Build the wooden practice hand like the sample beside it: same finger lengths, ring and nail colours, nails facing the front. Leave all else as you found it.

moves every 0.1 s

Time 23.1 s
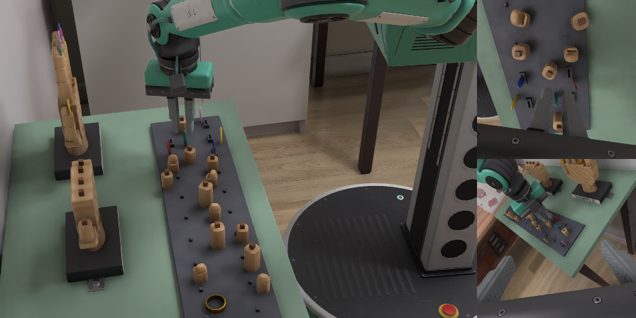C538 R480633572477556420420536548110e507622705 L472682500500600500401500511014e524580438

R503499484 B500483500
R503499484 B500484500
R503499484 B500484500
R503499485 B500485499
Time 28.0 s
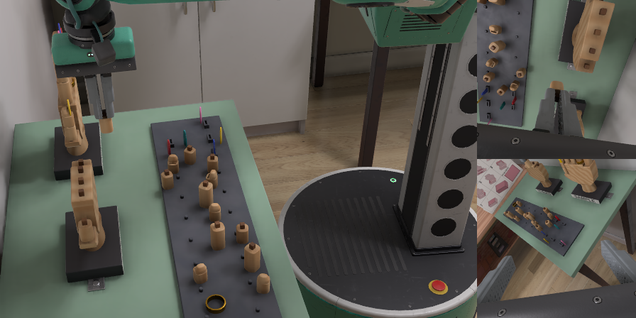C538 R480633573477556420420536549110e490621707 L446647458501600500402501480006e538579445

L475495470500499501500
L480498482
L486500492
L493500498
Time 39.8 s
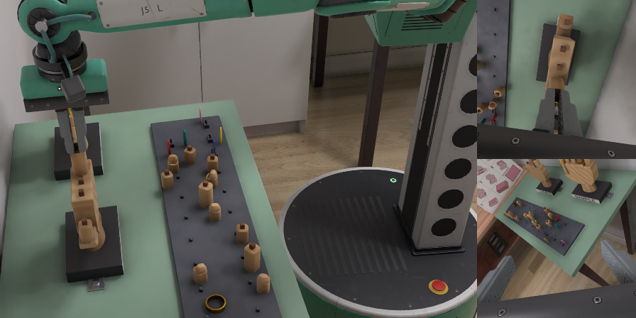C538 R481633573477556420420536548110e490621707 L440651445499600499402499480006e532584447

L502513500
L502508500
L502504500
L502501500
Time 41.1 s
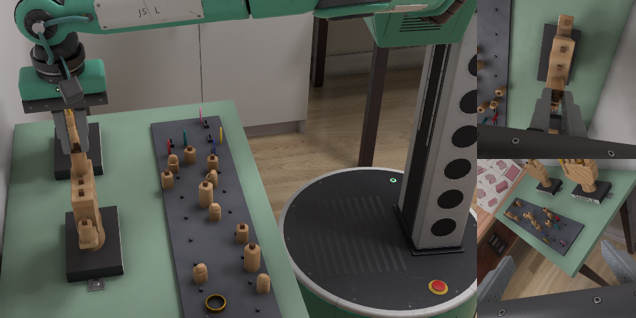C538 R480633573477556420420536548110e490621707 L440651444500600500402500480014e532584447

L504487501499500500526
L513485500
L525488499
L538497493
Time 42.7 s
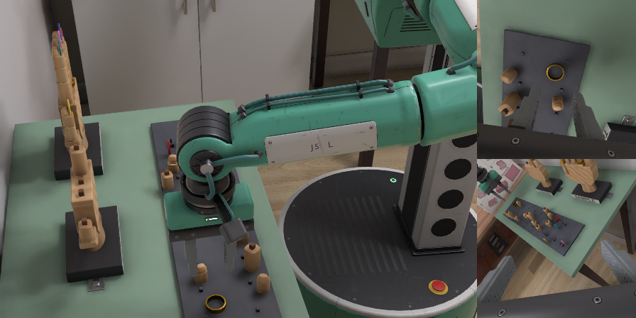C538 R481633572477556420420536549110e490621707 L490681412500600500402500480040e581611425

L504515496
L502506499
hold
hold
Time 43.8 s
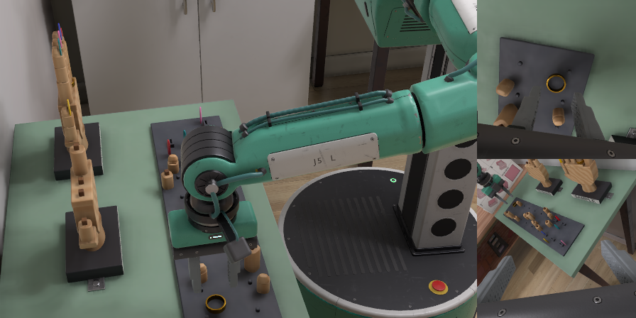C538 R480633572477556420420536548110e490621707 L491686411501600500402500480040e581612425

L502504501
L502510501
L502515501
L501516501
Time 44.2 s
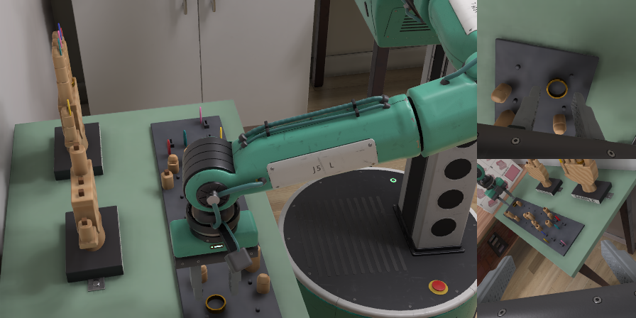C538 R480633572477556420420536549110e490621707 L491691411501600500402501480040e580612425

L501515501
L501512501
L501507501
L501503502
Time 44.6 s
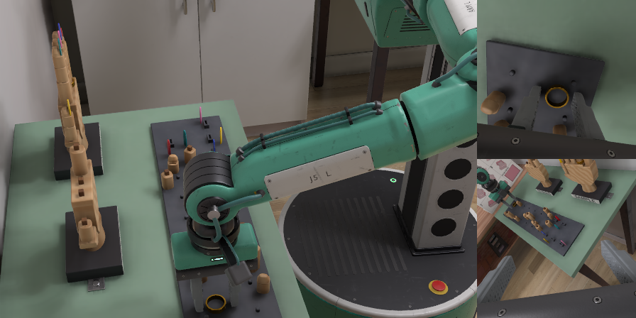C538 R480633572477556420420536548110e490621707 L491696411501600499402500480040e578611425

hold
hold
L501498501500500500460
hold
hold
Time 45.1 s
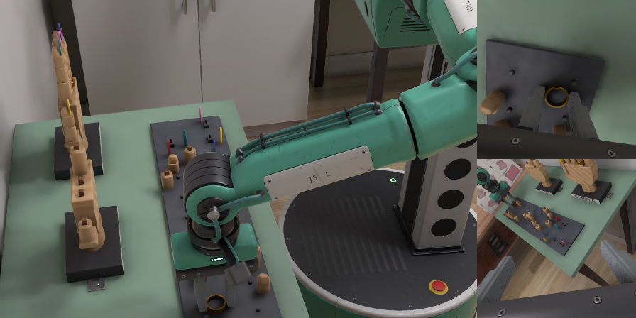C538 R480633572477556420420536548110e490621707 L491696411501600499402500480029e578611425

hold
L501497501
L501492501
L501485501e503501500
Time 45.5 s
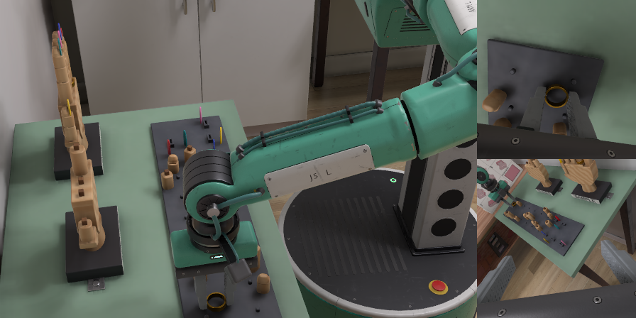C538 R480633572477556420420536548110e490621707 L491694411501600499402500480028e578611425

L499472503e505500500
L497461506499500500500e501497500
L492455513497500499500e493489501
L488454519496500499500e487480503
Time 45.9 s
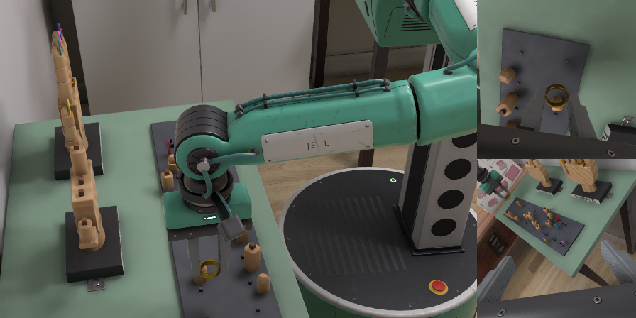C538 R481633572477556420420536549110e490621707 L488678415501600497402500480028e580611425

L483456523495500499500e480473505
L479459526494500499500
L476463528493500498500
L474466529493500499500
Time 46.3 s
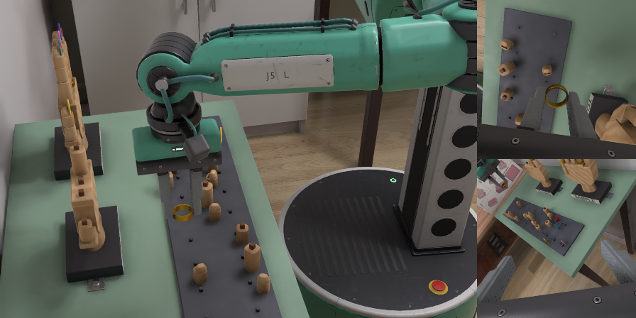C538 R480633572477556420420536549110e490621707 L478661425503599487402501480028e570598428

L472468530493500499500
L470471530494500499500
L467475530494500499500
L463478529495500499500
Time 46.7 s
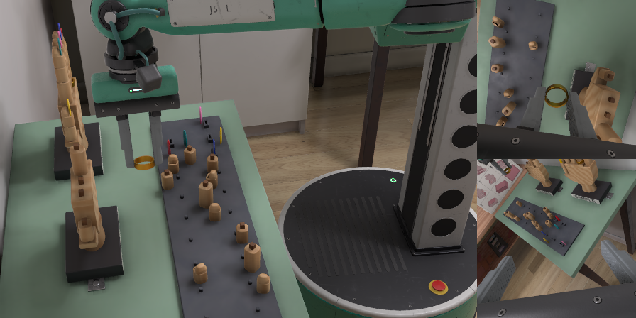C538 R480633572477556420420536549110e490621707 L463650437505597478402501480028e554583436

L460481526496500499500
L458485522497500500500
L461492515
L466497509
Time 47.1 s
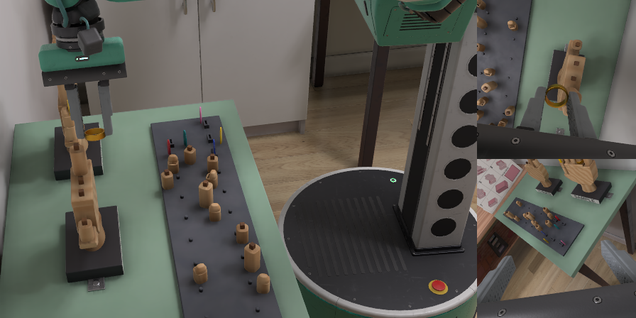C538 R480633573477556420421536549110e490621707 L447645445506597475402501479028e536577448

L476500503
L486501500
L495500500
hold
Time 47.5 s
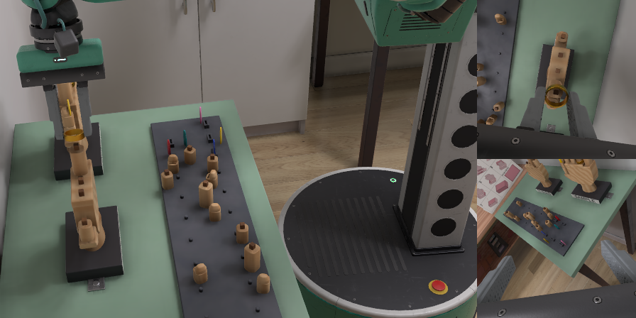C538 R480633573477556420420536548110e490621707 L440645445506597475402501479028e529578452

hold
L501498500
hold
L501501501499500500500
L501503502
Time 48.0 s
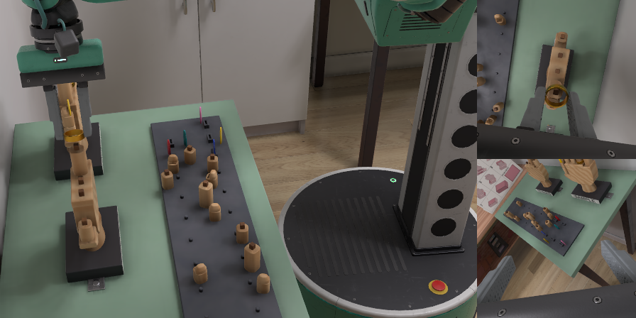C538 R480633573477556420420536548110e490621707 L440646445506596474402500479028e529578452

L501506503
L501508502
L501507501
L501505501
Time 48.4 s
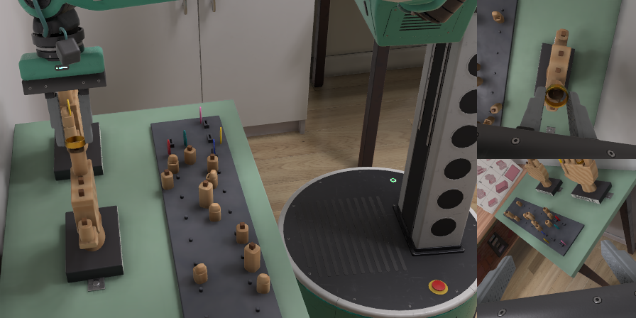C538 R480633573477556420420536548110e490621707 L439649445506596474402500480028e528579452

L502503501
L502501500
L502500499
L501500498
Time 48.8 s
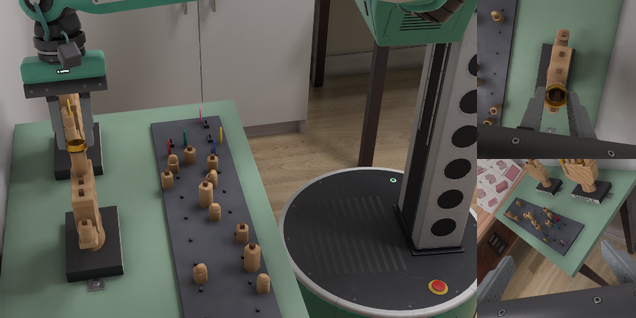C538 R480633573477556420420536548110e490621707 L440650445506596474402500480028e528579452

L501500499502500500500
L501500500504500501500
L501501501505500501500
L501501501506500501500
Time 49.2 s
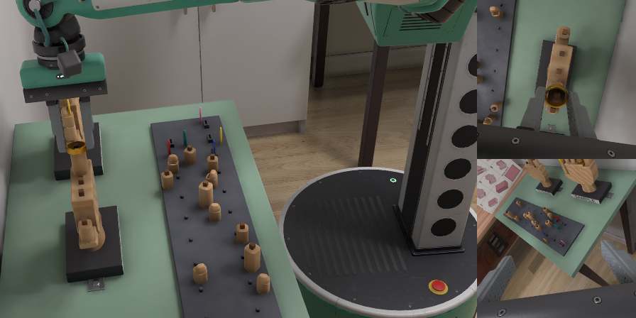C538 R481633573477556420420536548110e490621707 L440651445505598480402501480028e529580451

hold
hold
L501499501500500501500
hold
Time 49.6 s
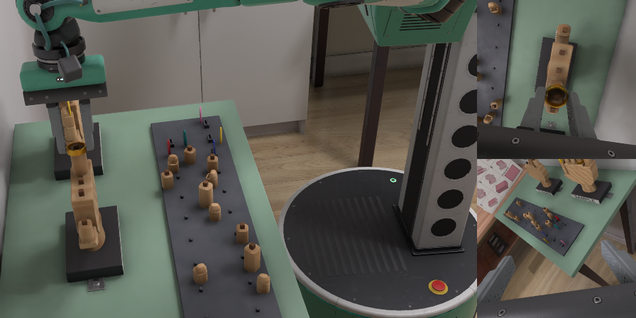C538 R480633573477556420420536548110e490621707 L440651445504598482402500479028e530581450

hold
L501500501504500500500
L501503501507500501500
L501508500508500502500
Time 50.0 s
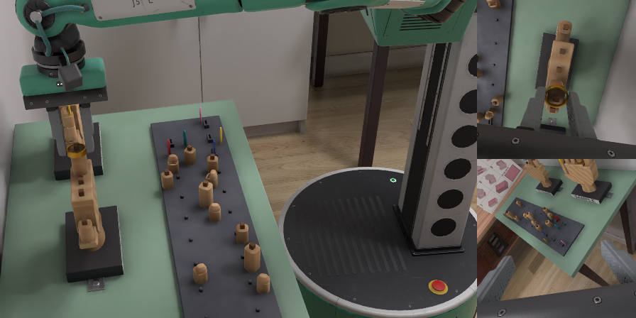C538 R480633573477556420420536548110e490621707 L440652445503599487402500479028e530583449

L502511500508500502500
L502514500508500501500
L501513501506500501500
L501510501503500501500
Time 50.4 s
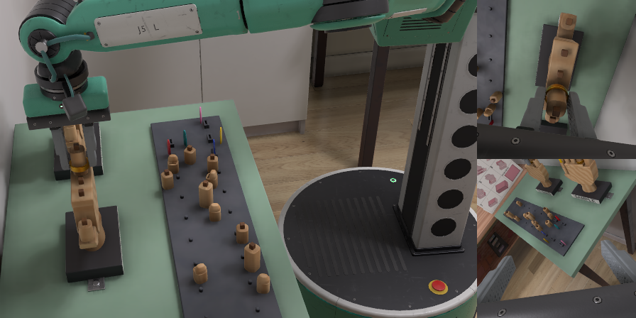C538 R480633572477556420420536549110e490621707 L440659445501600499402501479028e531587446

L501506502
L501503502
L501502501
L501501500
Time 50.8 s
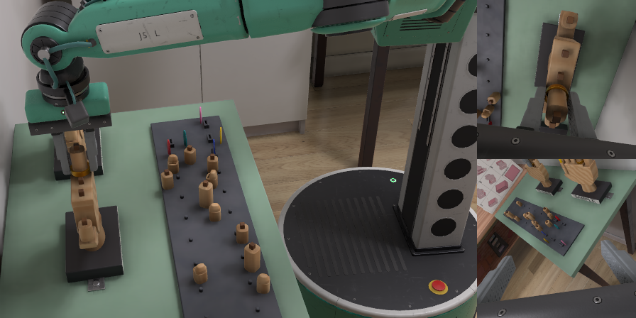C538 R480633573477556420420536548110e490621707 L440661445500600499402500479028e531588445

hold
hold
hold
L501499501500500500510
hold
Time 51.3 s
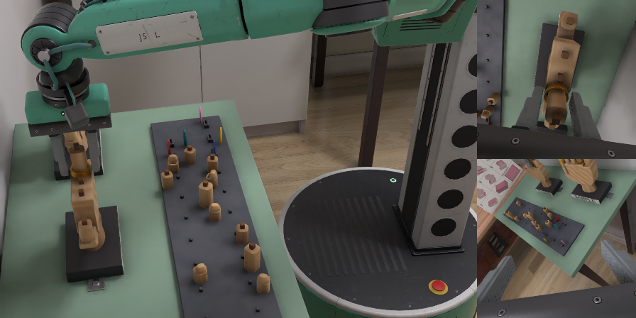C538 R480633573477556420420536548110e490621707 L440661445500600499402500479038e531589445

hold
hold
L501495501
L501489501
L501480501
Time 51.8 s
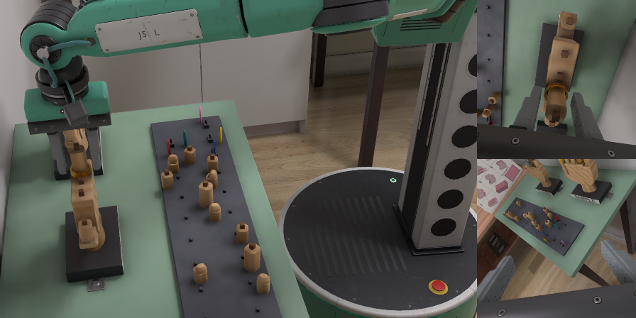C538 R480633573477556420420536548110e490621707 L440659445501600499402500479038e532588445

L501470501
L504468502
L508473503
L518482505500502500476
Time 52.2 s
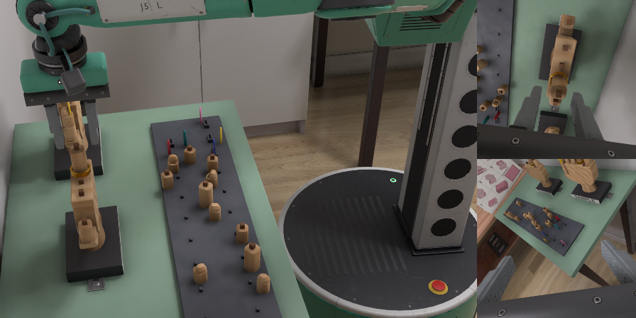C538 R480633573477556420420536548110e490621707 L441648445500600499402500479038e534584446

L531491509500505500500
L542500513500508500500
L546508516500512500500e536510479
L545515517500515500500e533516480
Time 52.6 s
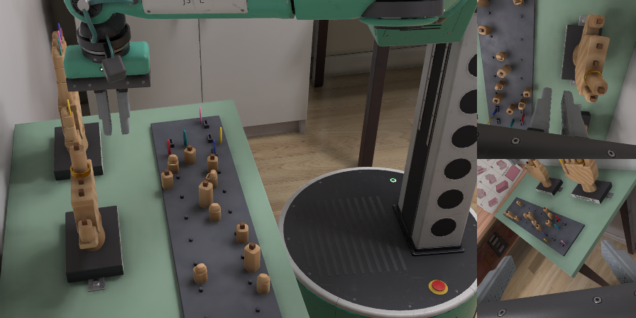C538 R481633573477556420420536548110e490621707 L457648450500600499400500491014e549584438

L542520518500517499500
L539524519500518499500
L536528519500518499500
L533531518501516500500
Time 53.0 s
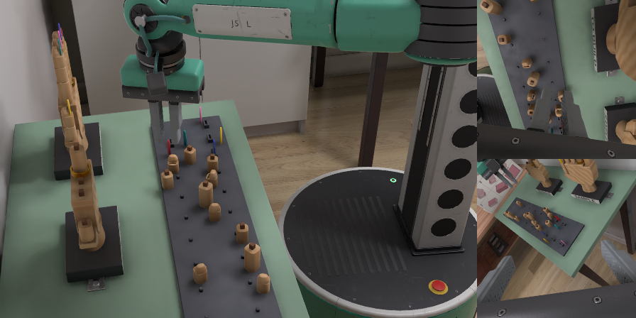C538 R480633573477556420420536548110e490621707 L473658458500600499402501517014e561592431

L530536517501515500500
L524537515500512500500
L516534512500508500500
L510527508500504500500
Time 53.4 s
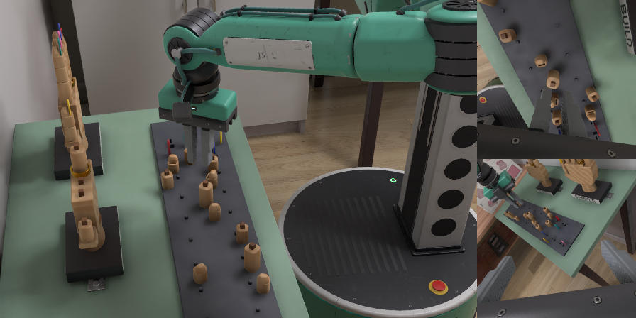C538 R481633572477556420420536548110e490621707 L483674465500600499406500535014e566599428

L506518504
L503509502e496505500
hold
hold
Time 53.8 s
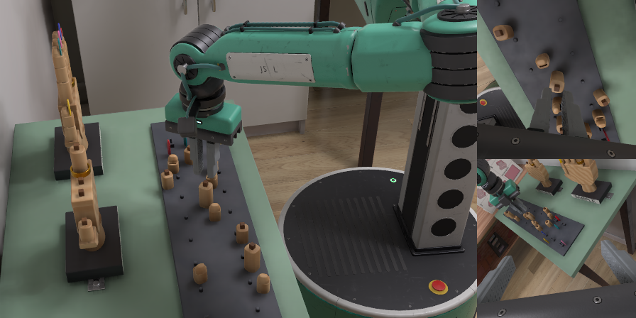C538 R480633572477556420420536548110e490621707 L484680466500600499407500536014e566601428

L500498501500500500500
hold
L501501500
L501504500
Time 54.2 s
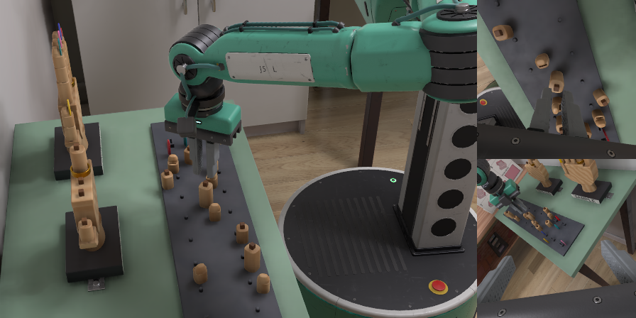C538 R480633573477556420420536548110e490621707 L484680466500600499407501536014e566601428

L501507501
L501509501500501500500
L501510501
L500508501
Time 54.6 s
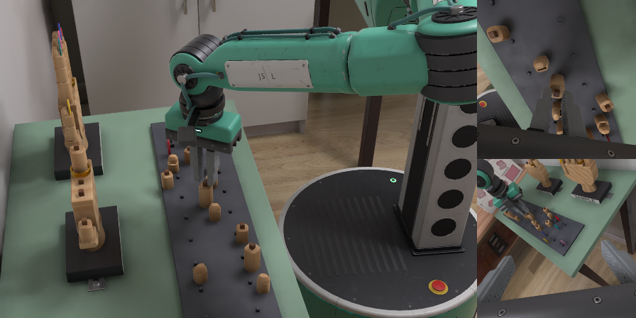C538 R480633573477556420420536548110e490621707 L484684466500600499407501537014e565601428

L501506501
L501503501
hold
hold
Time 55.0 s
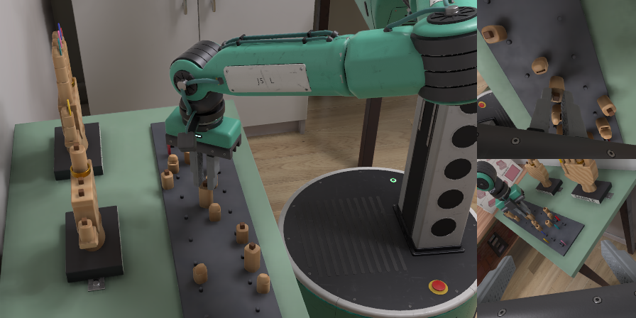C538 R480633573477556420420536548110e490621707 L484686466500600499407501537014e564602428

L501499500500500500486
hold
L501499501
hold
L501498501
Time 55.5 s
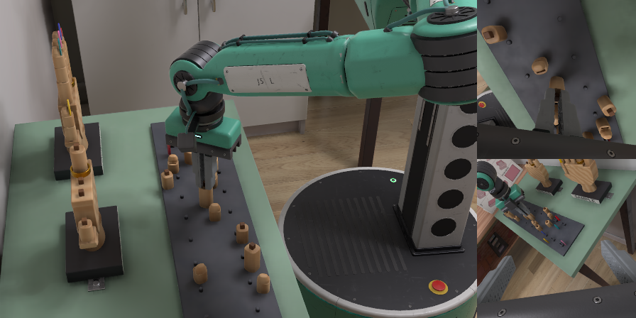C538 R480633573477556420420536548110e490621707 L484686466501600500407501537006e564602428

L501492501
L501484501
L500471500500499500500
L499460499
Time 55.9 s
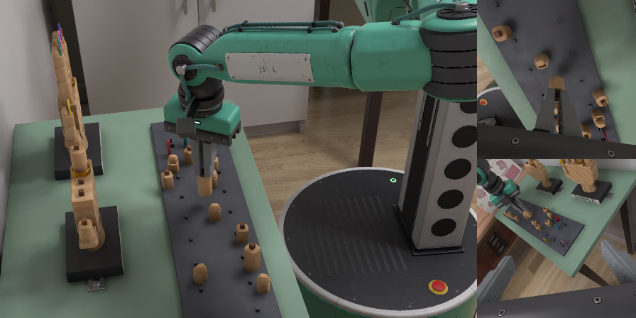C538 R480633572477556420420536548110e490621707 L484677465500600500407500536006e566600428

L494454494500495500500
L487452489500491500500e496487504
L479454485500488500500e488484507
L475459482499485500500e484480509
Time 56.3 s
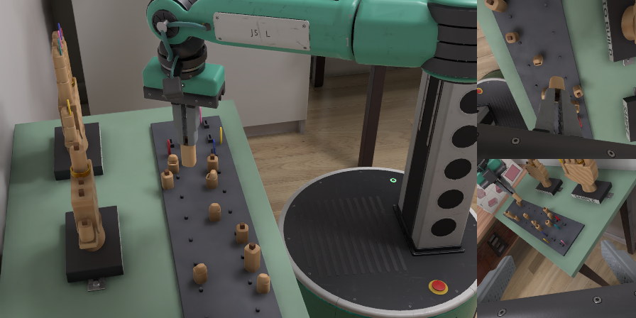C538 R481633573477556420420536549110e490621707 L477658460500600500402500522006e565595429

L472464481499483500500e480479511
L470467480499482500500
L468471478500482500500
L465473477500482501500
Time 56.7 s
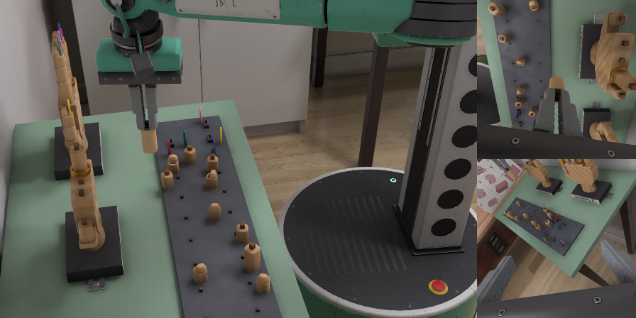C538 R480633573477556420420536549110e490621707 L463644450501600500400501495006e556586434

L462476477499485501500
L460480478499488500500
L462486482500493500500
L467493487500497501500
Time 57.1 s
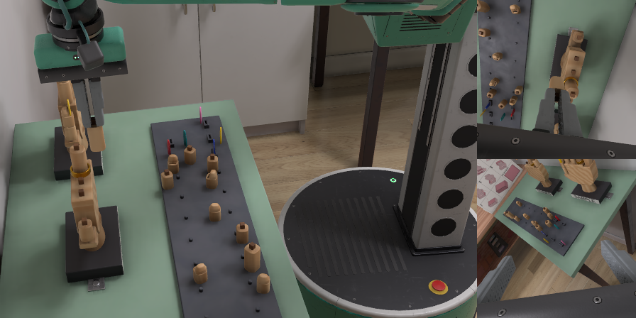C538 R480633573477556420421536549110e490621707 L447637440501600500402501480006e541581443

L477498492
L487500496
L495499499
hold
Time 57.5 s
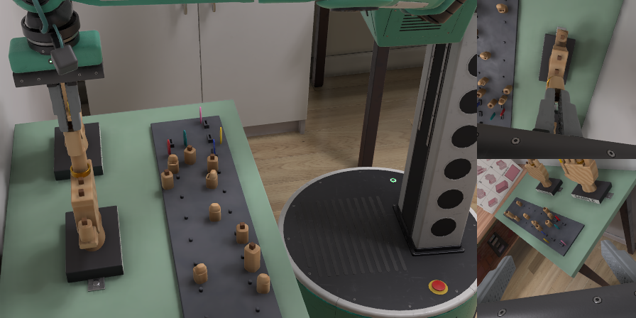C538 R480633573477556420420536548110e490621707 L441637438500600500402500480006e534581447

hold
L501505500
L501511500499500500500
L501517500
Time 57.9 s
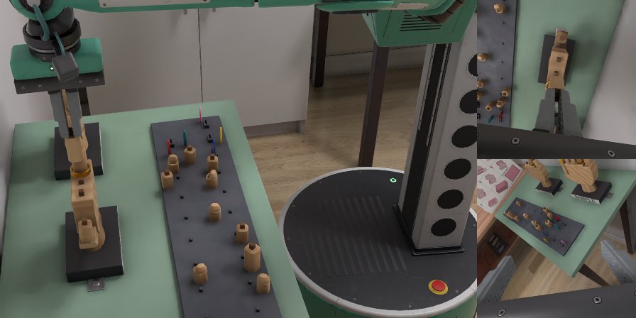C538 R480633573477556420420536549110e490621707 L441640438500600499402500480006e534582446

L501518501
L502518501
L501515501
L501511501
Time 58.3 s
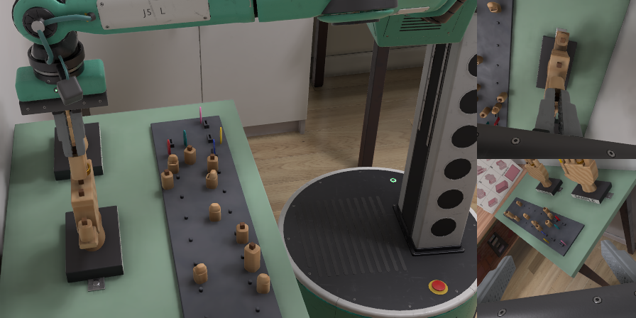C538 R480633573477556420420536549110e490621707 L441648438500600499402500480006e534585445

L501507501
L502507501
L501508501
L501511501
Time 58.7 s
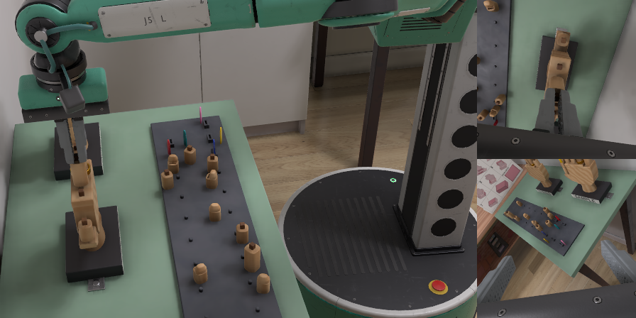C538 R481633573477556420420536548110e490621707 L441651438500600499402500480006e534586445

L501512501
L501515500
L501517500
L501518500
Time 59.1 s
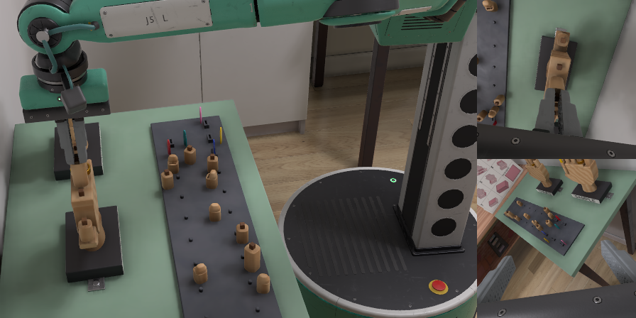C538 R481633573477556420420536548110e490621707 L441651438499600498402499480006e533586445

L501517500
L501513500
L501508500
L501504500
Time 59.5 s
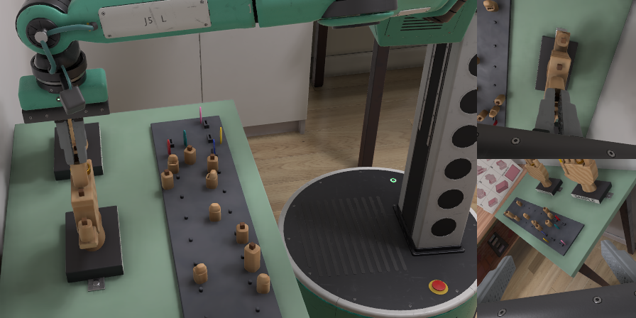C538 R480633573477556420420536548110e490621707 L441651438500600499402500480006e533586445

L501500500
hold
hold
L501499501
L501498501500500500510
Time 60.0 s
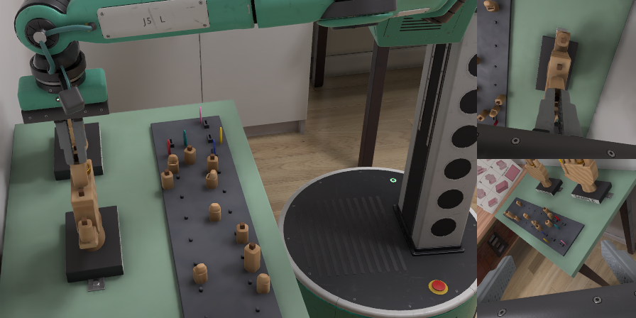C538 R480633573477556420420536548110e490621707 L441651438500600499402500480006e534586445

L501498501500500500508
hold
hold
L501497501
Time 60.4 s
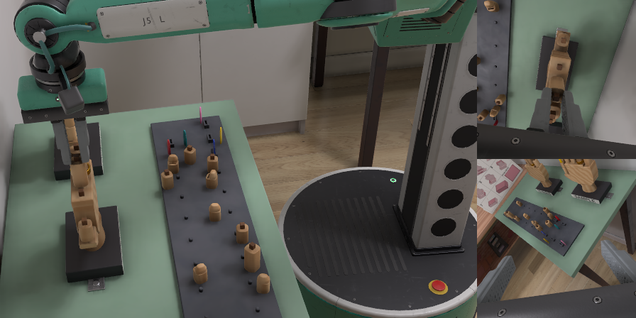C538 R480633573477556420420536548110e490621707 L441651438501600499402500480014e534586445

L501493501
L503488501
L512487501500499500500
L523490501500498500500
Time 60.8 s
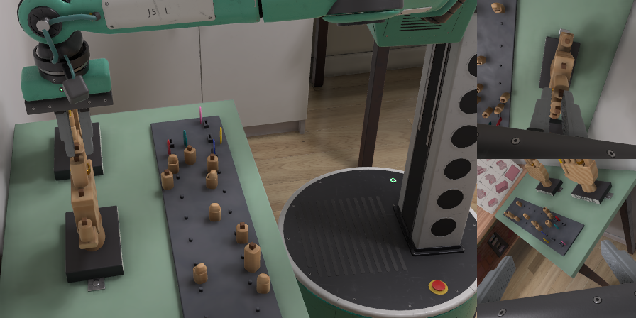C538 R480633573477556420420536548110e490621707 L444647438501600499402500479014e536585444

L536497499500494501500
L547506497500490500500
L552514495500486500500e546516475
L551518494500483500500
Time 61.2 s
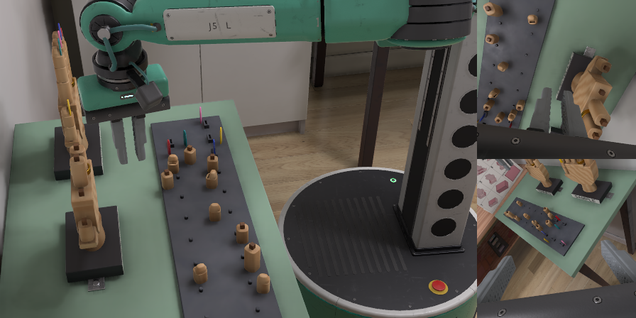C538 R481633573477556420420536548110e490621707 L464651437500600499407499463014e554587435

L549520493500481500500
L546520494501481499500
L545522493501481499500
L545524492500481500500
